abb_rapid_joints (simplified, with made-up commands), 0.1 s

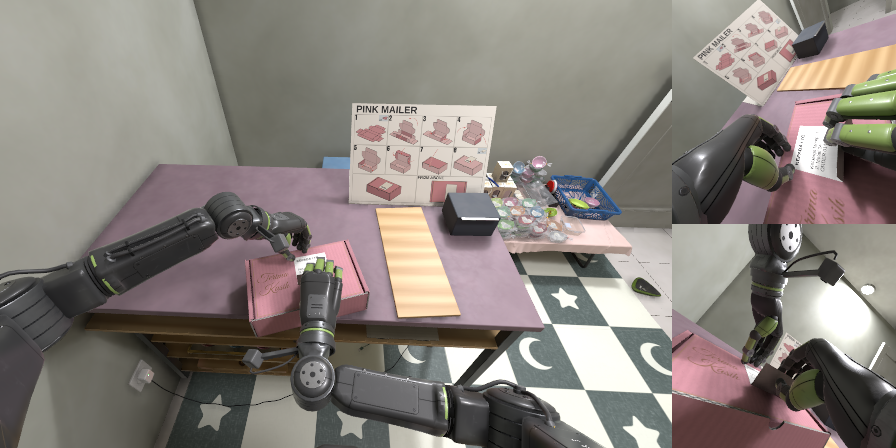R joints 29 8 -83 96 121 82 -92, 442 65 900, 79 1 -61, 61 1 79, 6, tips 17 44 120, 21 64 126, 4 65 126, -12 65 121, -28 67 109. L joints 55 41 -67 94 59 -51 15, 518 117 890, 1 -9 -100, -81 59 -6, 18, tips 13 -31 124, 21 -64 125, 4 -64 125, -12 -65 122, -27 -67 109. Torso joints 455. Base. Head 3 46. Camera 75 4 1429, 71 3 -70, 5 -100 0
T_ROB_R: MoveAbsJ [28.7,7.9,-82.7,96.1,121.2,82.0,-92.0], v10, fine, tool0;
T_ROB_R: g_MoveTo 5.7;
T_ROB_R: Set_thumb [17.1,43.9,119.5];
T_ROB_R: Set_index [20.9,64.1,125.7];
T_ROB_R: Set_middle [3.7,65.1,125.6];
T_ROB_R: Set_ring [-12.3,64.9,121.2];
T_ROB_R: Set_little [-27.5,66.8,109.3];
T_ROB_L: MoveAbsJ [55.1,41.1,-67.4,94.2,59.1,-50.5,15.4], v10, fine, tool0;
T_ROB_L: g_MoveTo 18.3;
T_ROB_L: Set_thumb [13.1,-31.0,123.5];
T_ROB_L: Set_index [21.0,-64.2,125.0];
T_ROB_L: Set_middle [3.9,-64.4,125.2];
T_ROB_L: Set_ring [-12.1,-64.8,122.0];
T_ROB_L: Set_little [-27.3,-67.4,109.5];
Set_torso [454.7];
Set_base [0.0,0.0,0.0];
Set_head [2.9,45.8];

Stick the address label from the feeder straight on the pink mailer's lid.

T_ROB_R: MoveAbsJ [28.5,8.0,-82.7,95.1,121.6,81.8,-91.7], v80, fine, tool0;
T_ROB_R: g_MoveTo 42.8;
T_ROB_R: Set_thumb [9.1,6.9,124.5];
T_ROB_R: Set_index [20.9,69.1,125.7];
T_ROB_R: Set_middle [3.7,69.1,125.6];
T_ROB_R: Set_ring [-12.3,69.9,121.2];
T_ROB_R: Set_little [-27.5,71.9,109.3];
T_ROB_L: MoveAbsJ [54.9,41.1,-67.6,94.0,59.2,-50.4,15.1], v40, fine, tool0;
T_ROB_L: g_MoveTo 24.9;
T_ROB_L: Set_thumb [15.0,-24.4,125.6];
T_ROB_L: Set_index [21.0,-64.3,125.1];
T_ROB_L: Set_middle [3.9,-64.6,125.4];
T_ROB_L: Set_ring [-12.1,-64.7,122.0];
T_ROB_L: Set_little [-27.4,-67.3,109.4];
Set_base [0.2,0.1,0.0];
